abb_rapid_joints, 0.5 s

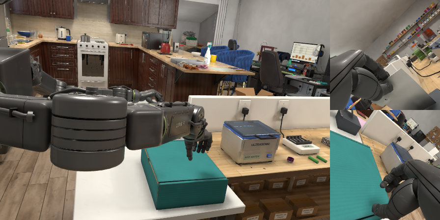R joints 101 45 -110 95 97 -29 1, 600 -109 957, 14 15 -98, 66 72 20, 30, tips 12 18 104, 18 60 105, 3 61 105, -11 61 102, -23 63 92. L joints 18 60 -21 97 -11 -19 73, 633 403 946, 77 1 -64, -64 -3 -77, 0, tips 13 -37 103, 18 -45 105, 3 -46 105, -10 -41 101, -23 -42 92. Torso joints 672. Base. Camera 310 -720 1302, 28 91 -31, 96 -27 9
T_ROB_R: MoveAbsJ [101.4,44.7,-109.8,94.7,96.7,-28.9,0.8], vmax, fine, tool0;
T_ROB_R: g_MoveTo 29.7;
T_ROB_R: Set_thumb [12.2,18.3,104.1];
T_ROB_R: Set_index [17.5,60.4,104.9];
T_ROB_R: Set_middle [3.3,60.6,104.7];
T_ROB_R: Set_ring [-10.6,61.3,102.1];
T_ROB_R: Set_little [-23.2,62.9,91.9];
T_ROB_L: MoveAbsJ [17.9,59.6,-21.0,97.2,-11.4,-19.2,73.3], vmax, fine, tool0;
T_ROB_L: g_MoveTo 0.0;
T_ROB_L: Set_thumb [12.8,-36.7,103.0];
T_ROB_L: Set_index [17.7,-44.5,105.1];
T_ROB_L: Set_middle [3.2,-46.5,104.9];
T_ROB_L: Set_ring [-10.1,-40.6,101.0];
T_ROB_L: Set_little [-23.2,-41.6,91.9];
Set_torso [672.0];
Set_base [0.0,0.0,0.0];

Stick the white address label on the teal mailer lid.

T_ROB_R: g_MoveTo 29.8;
T_ROB_R: Set_thumb [12.2,18.0,104.2];
T_ROB_R: Set_index [17.5,60.5,104.9];
T_ROB_R: Set_middle [3.3,59.9,105.1];
T_ROB_R: Set_ring [-10.6,62.0,102.1];
T_ROB_R: Set_little [-23.2,62.7,91.9];
T_ROB_L: MoveAbsJ [20.8,62.9,-23.4,102.4,-6.8,-24.4,72.2], vmax, fine, tool0;
T_ROB_L: g_MoveTo 0.2;
T_ROB_L: Set_thumb [14.8,-46.7,99.0];
T_ROB_L: Set_index [16.9,-35.7,101.2];
T_ROB_L: Set_middle [3.5,-43.8,103.6];
T_ROB_L: Set_ring [-9.9,-41.2,101.4];
T_ROB_L: Set_little [-23.1,-42.4,91.9];
Set_base [0.1,0.1,0.0];
